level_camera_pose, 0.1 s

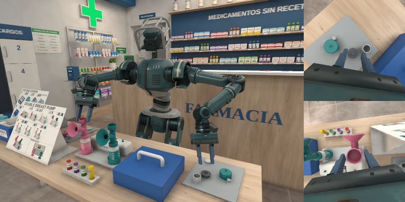R -372 310 924, -15 91 -39, -93 0 37, 56. L 226 441 710, 2 90 -45, -100 0 -4, 42. Base. Camera 522, 0 23 97, 100 2 0
R407578481485591461407500537056 L557610427502590455400500496042 B500500500

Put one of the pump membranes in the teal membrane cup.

R407572481485591461407500537056 L557614427502590455400500496026
